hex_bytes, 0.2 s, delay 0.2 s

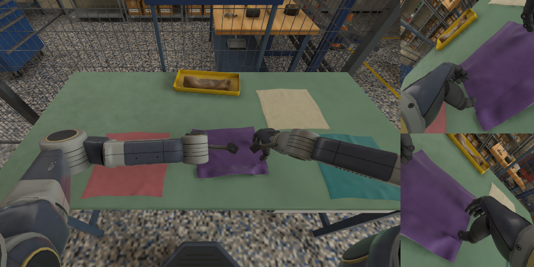R 224 574 365, 0 100 2, -12 -2 99, 52, tips 15 13 124, 21 80 125, 4 80 125, -12 81 122, -28 83 109. L 3 572 356, 0 100 2, -2 2 -100, 52, tips 14 -13 124, 21 -80 125, 4 -81 125, -12 -81 122, -27 -83 109. Base. Head 0 52. Camera 1451, 0 79 61, 100 0 0

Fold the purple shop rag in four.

7FC7FE84680080080074A80080080080080080080080080080080080080080080080080184B80080080074C800800800800800800800800800800800800800800800800800800800800
